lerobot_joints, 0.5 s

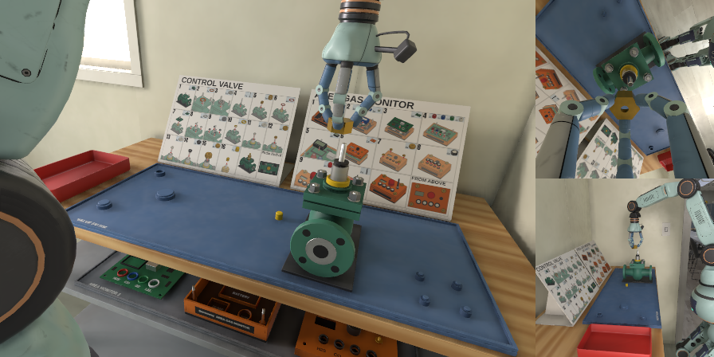R joints 24 11 91 4 71 -144, 430 -183 1128, 0 0 -100, -48 88 0, 32, tips 0 -24 146, 21 12 146, -21 12 146. Torso joints 270. Base. Camera -106 -242 1238, 86 30 -41, 36 -93 6
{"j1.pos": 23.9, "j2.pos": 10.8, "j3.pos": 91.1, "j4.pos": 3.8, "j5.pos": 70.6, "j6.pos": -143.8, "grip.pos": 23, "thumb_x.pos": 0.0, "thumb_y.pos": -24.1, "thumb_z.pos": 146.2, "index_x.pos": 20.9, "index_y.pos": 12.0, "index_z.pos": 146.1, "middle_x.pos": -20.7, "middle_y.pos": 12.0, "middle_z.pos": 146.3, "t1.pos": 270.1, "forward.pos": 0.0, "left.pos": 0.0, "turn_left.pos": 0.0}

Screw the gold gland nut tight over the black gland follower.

{"j1.pos": 26.5, "j2.pos": 9.6, "j3.pos": 94.1, "j4.pos": 4.1, "j5.pos": 69.4, "j6.pos": -162.9, "grip.pos": 12, "thumb_x.pos": 0.0, "thumb_y.pos": -8.3, "thumb_z.pos": 139.3, "index_x.pos": 1.1, "index_y.pos": 0.3, "index_z.pos": 136.2, "middle_x.pos": -1.0, "middle_y.pos": 0.2, "middle_z.pos": 135.5, "t1.pos": 270.1, "forward.pos": 0.0, "left.pos": 0.0, "turn_left.pos": 0.0}
